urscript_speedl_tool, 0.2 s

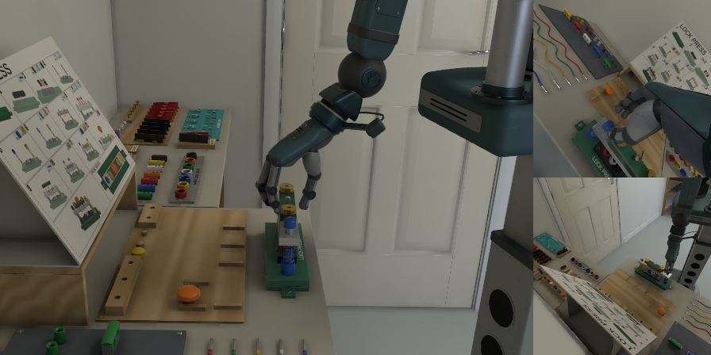R 50 409 915, 0 100 0, -97 0 -26, 30, tips 15 24 124, 24 69 126, 6 69 125. Base. Camera 558, 1 37 93, 100 -3 0

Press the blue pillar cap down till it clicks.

speedl(in_tool([0.000, 0.002, 0.017, 0.01, 0.01, 0.04]), a=5)
rq_move(175)
set_thumb([0.000, 0.000, 0.000])
set_index([0.000, 0.000, 0.000])
set_middle([0.000, 0.000, 0.000])
set_base([0.000, 0.000, 0.00])
